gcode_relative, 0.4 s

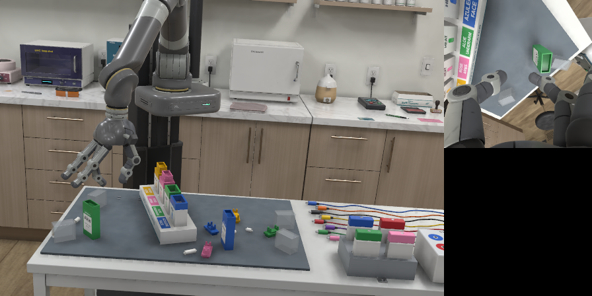R 497 -397 168, 0 -6 -100, 10 -99 6, 38, tips 0 -32 176, 30 122 160, 0 30 178, -30 125 157. Base. Camera 1775 -869 697, -80 52 -30, 53 85 6

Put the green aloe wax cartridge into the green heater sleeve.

G91 G1 X13.3 Y-61.4 Z-21.8 A0.3 B-0.1 C6.3 S38.3
